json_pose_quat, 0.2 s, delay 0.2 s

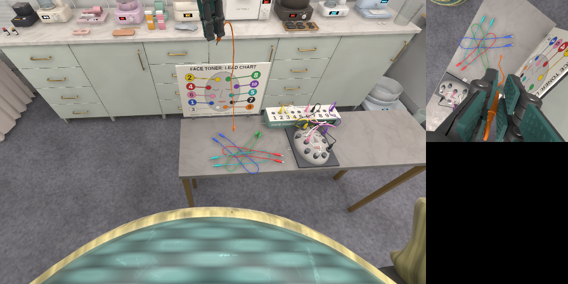R 696 -3 551, 5 -16 -99, 94 35 -1, 11. Base. Camera 124 -1 808, 60 0 -80, 0 -100 0
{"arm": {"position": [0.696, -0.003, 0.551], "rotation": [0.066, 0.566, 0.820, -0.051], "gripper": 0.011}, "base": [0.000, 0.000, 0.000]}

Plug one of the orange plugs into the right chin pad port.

{"arm": {"gripper": 0.006}}
